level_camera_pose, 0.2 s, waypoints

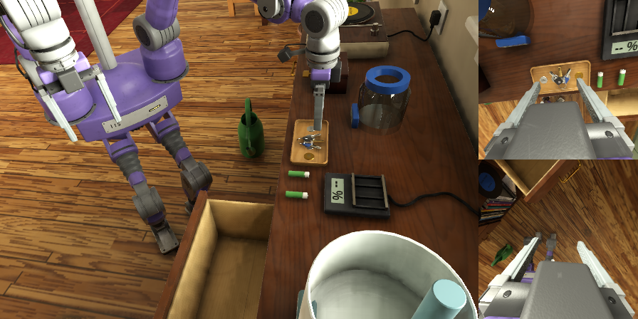R -338 377 526, 0 100 0, -83 0 -55, 80. L 134 503 655, 0 100 0, -23 0 -97, 75. Camera 1314, -8 69 72, 99 12 0
R415594382500600500417500445080 L534626414500600500477500403075

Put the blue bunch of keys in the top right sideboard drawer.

L534633412500600500479500402075
